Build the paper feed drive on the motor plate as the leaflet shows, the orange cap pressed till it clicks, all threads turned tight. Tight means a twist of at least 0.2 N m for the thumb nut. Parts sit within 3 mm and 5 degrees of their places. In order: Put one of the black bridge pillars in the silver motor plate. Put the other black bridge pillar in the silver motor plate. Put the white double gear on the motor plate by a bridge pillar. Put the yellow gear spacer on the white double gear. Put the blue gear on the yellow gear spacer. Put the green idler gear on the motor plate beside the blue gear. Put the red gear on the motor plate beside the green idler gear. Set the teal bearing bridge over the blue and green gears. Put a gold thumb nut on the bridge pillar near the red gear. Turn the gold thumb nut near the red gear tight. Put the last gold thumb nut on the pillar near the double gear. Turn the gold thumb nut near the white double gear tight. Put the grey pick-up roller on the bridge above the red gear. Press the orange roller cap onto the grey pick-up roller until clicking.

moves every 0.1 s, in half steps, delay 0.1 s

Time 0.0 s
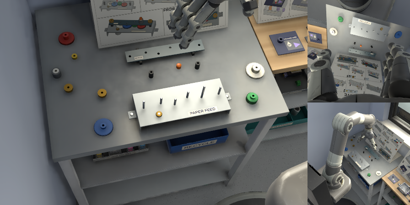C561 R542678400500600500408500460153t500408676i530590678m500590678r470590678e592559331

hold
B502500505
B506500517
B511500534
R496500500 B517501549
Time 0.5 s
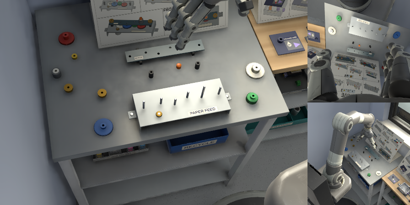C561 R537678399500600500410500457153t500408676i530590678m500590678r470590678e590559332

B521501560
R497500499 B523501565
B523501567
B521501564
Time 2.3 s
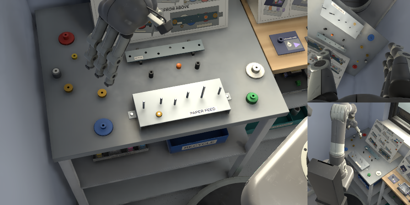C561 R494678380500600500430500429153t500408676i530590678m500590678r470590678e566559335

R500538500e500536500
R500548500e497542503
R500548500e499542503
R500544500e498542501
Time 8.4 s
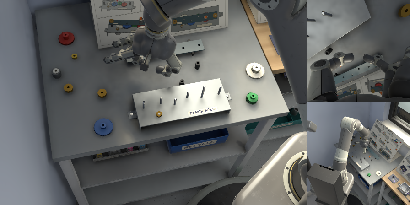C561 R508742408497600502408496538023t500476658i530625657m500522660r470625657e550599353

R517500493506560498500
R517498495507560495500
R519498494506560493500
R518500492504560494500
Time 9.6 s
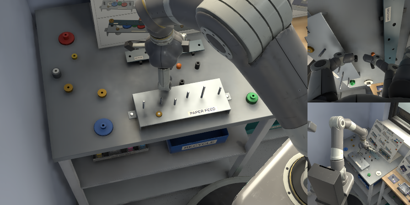C561 R520741404517599501519495598022t500476658i530625657m500521660r470625657e533604337

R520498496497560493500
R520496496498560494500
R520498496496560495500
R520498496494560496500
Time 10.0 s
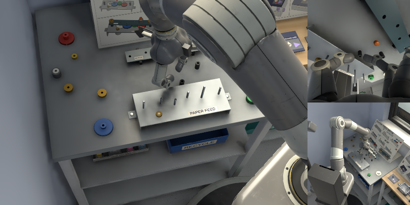C561 R525741403520598490562495579022t500476658i530625657m500521660r470625657e529607338

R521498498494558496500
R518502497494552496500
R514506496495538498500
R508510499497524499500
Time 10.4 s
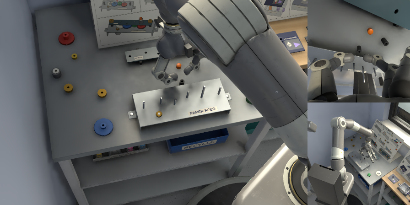C561 R529740401516596478589496545022t500476658i530625657m500521660r470625657e528610341

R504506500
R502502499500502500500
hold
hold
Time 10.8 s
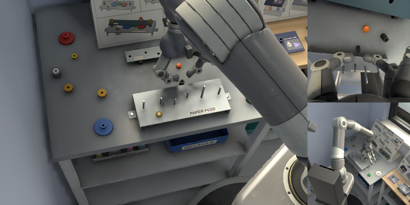C561 R530742401514596475594496534022t500476658i530625657m500521660r470625657e528612343

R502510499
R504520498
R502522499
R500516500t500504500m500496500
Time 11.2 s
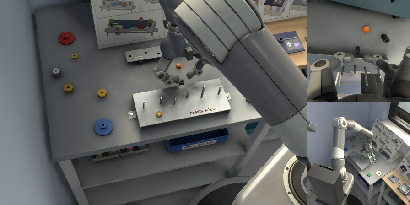C561 R530744401514596476594496535022t500476658i530625657m500521660r470625657e527613344

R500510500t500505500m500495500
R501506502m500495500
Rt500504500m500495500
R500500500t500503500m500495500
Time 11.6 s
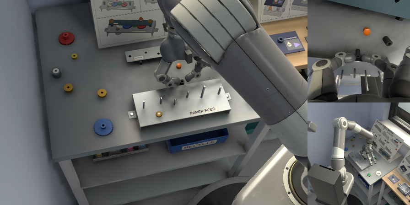C561 R530747401514596475594496535014t500480658i530625657m500517660r470625657e526614345

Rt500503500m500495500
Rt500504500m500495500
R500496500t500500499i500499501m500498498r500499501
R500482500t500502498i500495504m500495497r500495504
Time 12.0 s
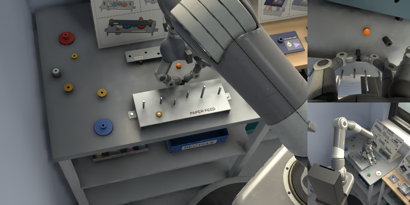C561 R530747401514596476594496535008t500482658i530625657m500513661r470625657e526614345

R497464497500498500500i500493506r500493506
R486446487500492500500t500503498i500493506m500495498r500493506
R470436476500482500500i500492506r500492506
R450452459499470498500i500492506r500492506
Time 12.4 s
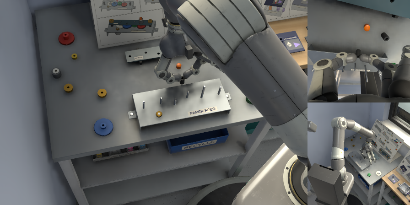C561 R529739400514596476593496537007t500482658i530619662m500512660r470619662e529610341

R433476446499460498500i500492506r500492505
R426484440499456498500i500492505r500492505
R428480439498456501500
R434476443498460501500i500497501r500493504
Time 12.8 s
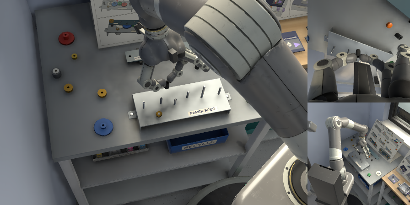C561 R516732389520596481579495561006t500482658i530610669m500512660r470609669e530604330

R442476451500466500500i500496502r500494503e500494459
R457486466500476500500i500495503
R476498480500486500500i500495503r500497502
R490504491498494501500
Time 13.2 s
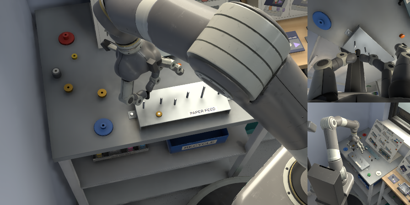C561 R503727379524596487561495579006t500482658i530604672m500512660r470602673e530603321

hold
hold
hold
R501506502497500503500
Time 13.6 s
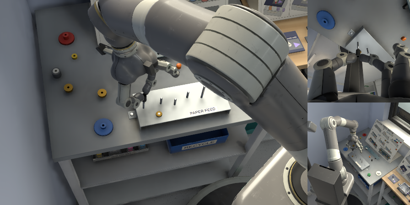C561 R502727378524596487559496581006t500482658i530601674m500512660r470600674e530603321

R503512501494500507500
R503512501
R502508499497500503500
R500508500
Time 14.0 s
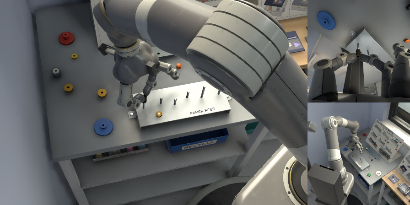C561 R502730378521596484559500581006t500482658i530601674m500512660r470600674e530603323

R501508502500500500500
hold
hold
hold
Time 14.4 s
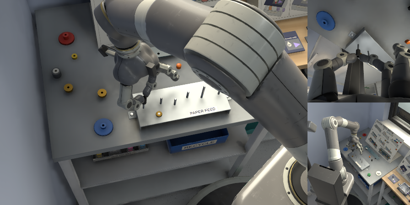C561 R502731378521596484559501581006t500482658i530601674m500512660r470600674e529604323

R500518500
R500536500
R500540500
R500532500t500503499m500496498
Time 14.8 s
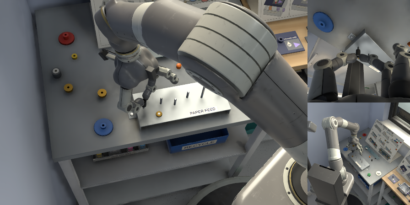C561 R502736378521596484558501581006t500483658i530601674m500511660r470600674e528605324

R500516500t500501500m500499500
Rt500499500m500501500
Rt500497500m500502500
R500500500t500496500m500504500
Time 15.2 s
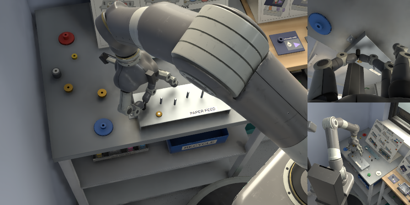C561 R502739378521596484559501581006t500482658i530601674m500512660r470600674e526607325

Rt500495500m500505500
Rt500497500i500512493m500507500r500512493
Ri500516490r500516490
Ri500516489r500515490
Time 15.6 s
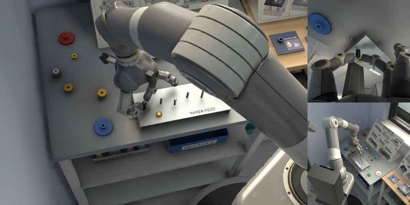C561 R502739378521596484559501581017t500478658i530607671m500518660r470606671e526607325

R503496501i500512491r500512491
R506480504i500509493r500510492
R512466512503500501500t500498500i500506495m500502500r500507494
R535472535506500504500i500503497
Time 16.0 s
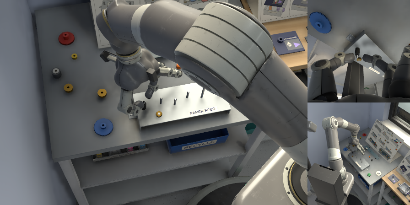C561 R503736379521597484558500581020t500477658i530623659m500520660r470622660e527606325

R559488555509500507500
R573500569509500507500i500502498r500503497
R575504572512500508500i500504496
R574504571512500508500r500504496
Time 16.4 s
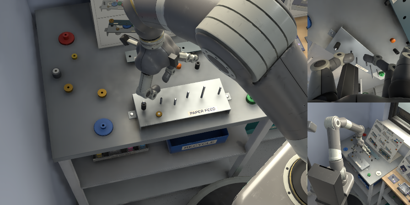C561 R516734391516598491558498581023t500476658i530622660m500522660r470622660e533602328

R574502571511500510500
R575502572511502510500r500504496
R577502572511500510500
R570512566509500511500r500505496
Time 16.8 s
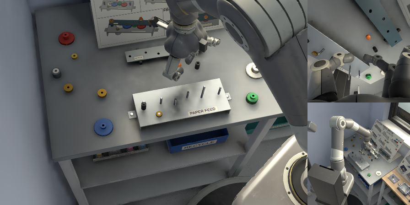C561 R532735407509600499559496581023t500476658i530622659m500522660r470622660e540598336

R559524555508500509500
R535532535r500503497
R514530513
R503518503r500499500
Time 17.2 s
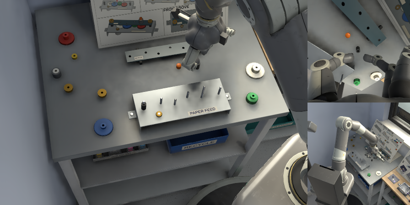C561 R543740417503600503559496581023t500476658i530622659m500522660r470625656e545599346

R500506500501502502500
hold
Rr500501500
R500502500r500500501
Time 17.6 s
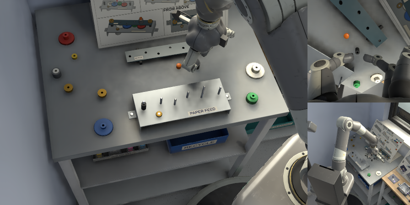C561 R543742417503600503560496580023t500476658i530622659m500522660r470624657e545600348

R500516500r500500501
R498532501
R498536501
R498528501t500504500i500503497m500496500
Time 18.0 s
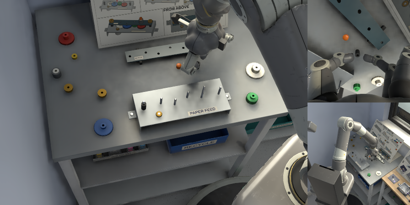C561 R543746418503600503560496580023t500476658i530622659m500522660r470624658e544602350

R499518498t500505500m500495500
R500508500m500495500
R500502500t500504500m500495500
Rt500503500m500495500
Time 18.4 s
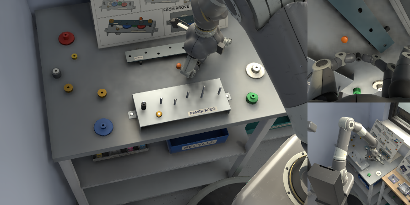C561 R543750418503600503560496580014t500480658i530621660m500517660r470623658e542604353

Rt500503500m500495500
Rt500499500i500503497m500498499r500501499
R500498500t500501498i500500499m500496497r500498502
R500482500i500496503r500494505
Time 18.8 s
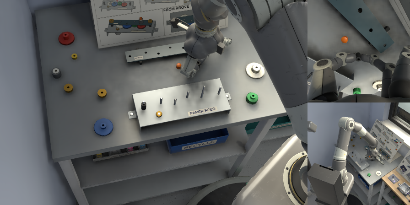C561 R543750418503600503560496580011t500481658i530621661m500515661r470623659e542604353

R501462497500498500500t500504498i500495504m500495497r500492506
R502438495500496500500i500496503m500496498r500493506e514470461
R506424489500494500500i500498501r500496503
R515426470500484500500
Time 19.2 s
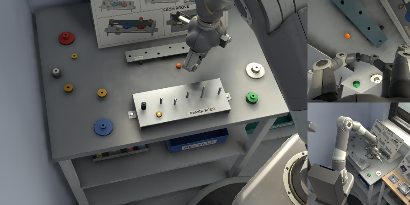C561 R543740417502600504558496581009t500482657i530611668m500514659r470612667e545600348

R526440450499472498500i500501499r500499501
R534466431499462498500
R537490419499456498500
R540502420499456498500
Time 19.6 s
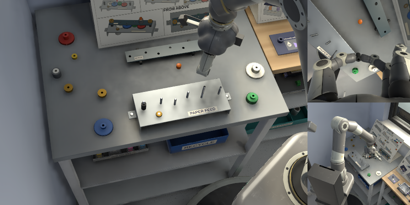C561 R549729405501600505538495593009t500482657i530606671m500514659r470611668e557589336

R535504429500460500500
R523508451498472501500
R514512472497484499500
R506510489
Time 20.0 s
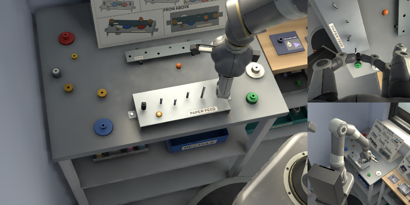C561 R555730391500600505512495599009t500482657i530606671m500514659r470610669e569583329

hold
hold
hold
R498506501497500499500
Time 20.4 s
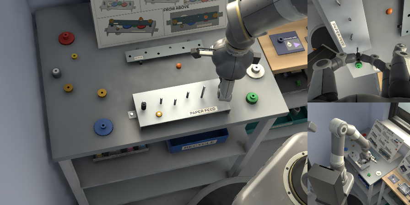C561 R555731390500600505511495599009t500482657i530606671m500514659r470610669e569583329

R497514499
R499516498
R502512499
R500506500500500500500
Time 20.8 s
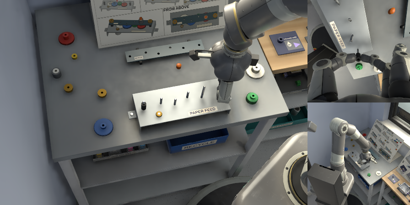C561 R555734390501600503511496599009t500482657i530606671m500514659r470610669e567584331

hold
hold
hold
R500518500
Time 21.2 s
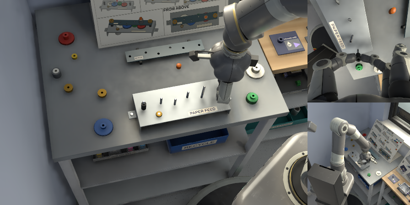C561 R555734390501600503511496599009t500482657i530606671m500514659r470610669e566585332

R500534500
R500538500
R500532500t500502499i500504498m500497499
R500518500t500501500i500501499m500499500r500501500
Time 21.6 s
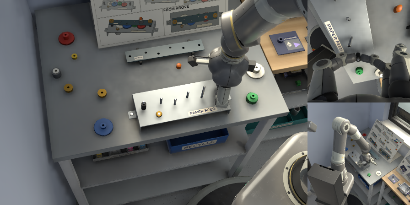C561 R555741390501600503511497599009t500482657i530606671m500514659r470610669e562587336

Rt500499500i500499500m500501500
Rt500498500i500498502m500502500
R500498500t500496500i500500501m500503500r500500501
Rt500496500m500503500r500498502
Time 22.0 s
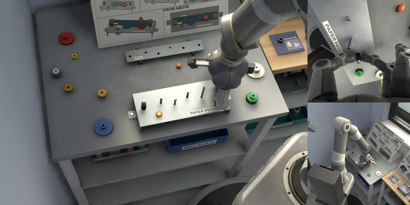C561 R555742390501600503511496599013t500480657i530606671m500516660r470610669e561588338

Ri500502499m500504500r500501499
R500500500t500499500i500509493r500508494
R500498500i500512491
R500482500i500508494r500510492
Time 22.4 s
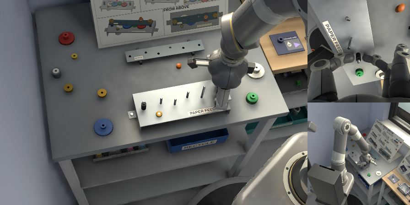C561 R555742390501600503511496599019t500477657i530610669m500520660r470614666e561588338

R503466503t500497501i500513489m500504500r500507494
R523466518500498500500t500493501m500507500
R544480536500496500500m500507500r500505496
R561502550500496500500r500505496
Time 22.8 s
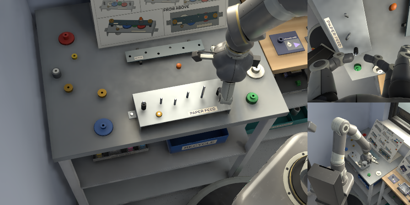C561 R558736393501600504510496599028t500474658i530618663m500524660r470619662e565586335

R570520557502494499500r500505496
R574522560502494499500t500499500i500503497
R574516560500494500500
R570508557500496500500i500506495
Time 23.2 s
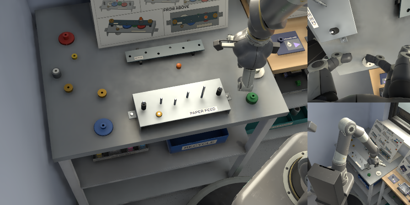C561 R573740405500600504506496600034t500470658i530618663m500528660r470624658e567588345

R563504551502496499500
R544508536i500508493
R526512519502498499500i500503497
R510508509i500501499
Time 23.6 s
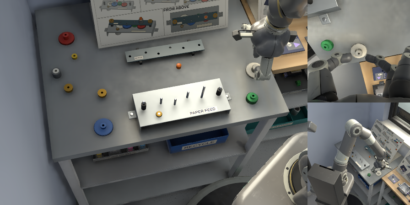C561 R585742415500600504503496600034t500470658i530624657m500528660r470625657e571592355

hold
hold
hold
R500516500
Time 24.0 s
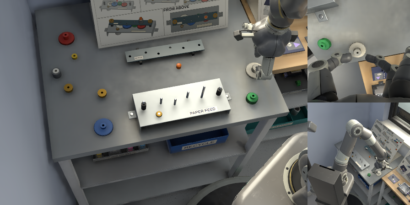C561 R586742415500600504502495600034t500470658i530625657m500528660r470625657e572592357

R500530500
R500532500
R500524500t500504500m500496500
R500514500t500505500m500495500
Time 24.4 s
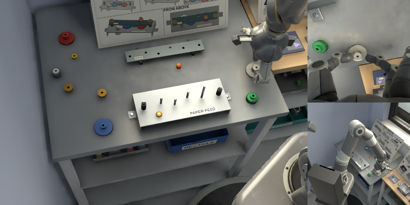C561 R586748415501600504502496600034t500470658i530625657m500528660r470625657e571595361

R500508500m500495500
Rt500503500m500495500
Rt500503500m500495500
Rt500503500m500495500
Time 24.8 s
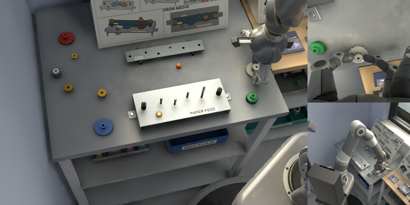C561 R586749415501600504502496600024t500475658i530625657m500521660r470625657e572596363

Rt500500499m500499500
R500496500t500500499i500498501m500498499r500498501
R500478500t500501498i500494505m500495497r500494505
R499454498i500493506r500493506
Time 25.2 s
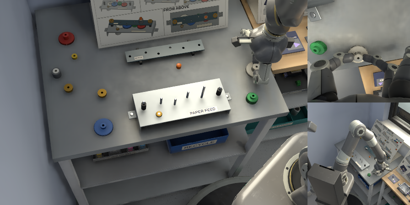C561 R586748415501600504502495600022t500475658i530623658m500520660r470623658e572596362

R493428494t500503499i500492506m500495498r500492506
R483410492i500492506r500492506
R460412482i500492506r500492506
R438426472t500503499i500492505r500492505
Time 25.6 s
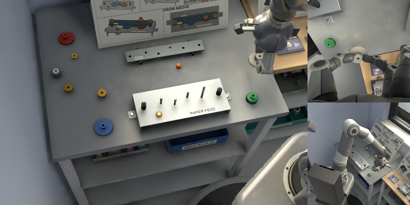C561 R583732414500600505503495600020t500476658i530614665m500519660r470614665e573589350

R418454461i500492505r500492505
R407478455i500493504r500492505
R401492453498500501500i500493504r500493504
R401498453
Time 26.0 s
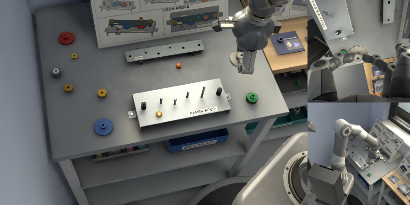C561 R565723406500600505503495600020t500476658i530605671m500519660r470604672e574583335

R401500453
R400500454e473502477
R401500453
R404500454
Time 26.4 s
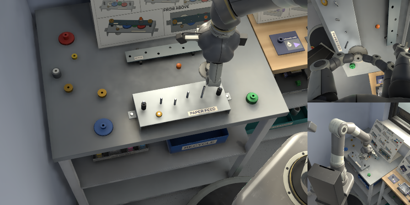C561 R543723395500600505503495600020t500476658i530601673m500519660r470601673e570583329

R402500455
R402504455
R413520459
R429538467
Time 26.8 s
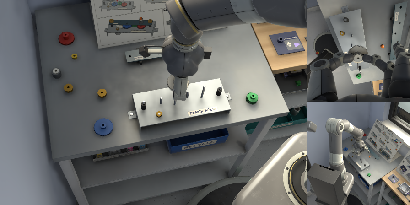C561 R522724386501600505503495600020t500476658i530601673m500519660r470601673e563584325

R459542481
R485536491
R499520498
hold
